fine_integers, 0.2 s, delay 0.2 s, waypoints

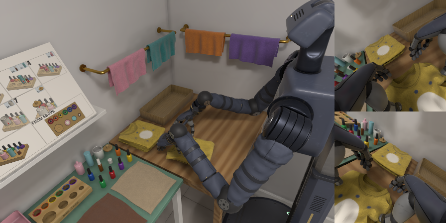R 515 -13 54, -9 23 -97, 99 12 -6, 70, tips 15 5 124, 21 89 125, 4 89 125, -12 90 122, -27 88 110. L 523 112 54, -9 -21 -97, -98 19 5, 70, tips 15 -4 124, 21 -89 125, 4 -89 125, -12 -90 121, -28 -91 108. Base. Camera 95 819 858, 43 -70 -58, -88 -47 -8
51539,-1339,5409,-19371,-21794,-1647,6970,1459,457,12412,2144,8911,12521,423,8941,12548,-1224,8990,12150,-2707,8779,10956,52264,11182,5391,18756,-22509,1547,6974,1532,-434,12406,2084,-8908,12504,377,-8907,12533,-1226,-8985,12125,-2774,-9137,10809,0,0,0

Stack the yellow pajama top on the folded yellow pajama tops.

51845,-1132,4821,-20040,-20735,-2032,6938,1466,464,12414,2149,8930,12520,428,8983,12540,-1220,9009,12150,-2762,9021,10896,52610,11171,4595,18845,-22131,1853,7006,1537,-420,12405,2078,-8952,12483,384,-8977,12523,-1219,-8928,12202,-2756,-9113,10790,2,0,3
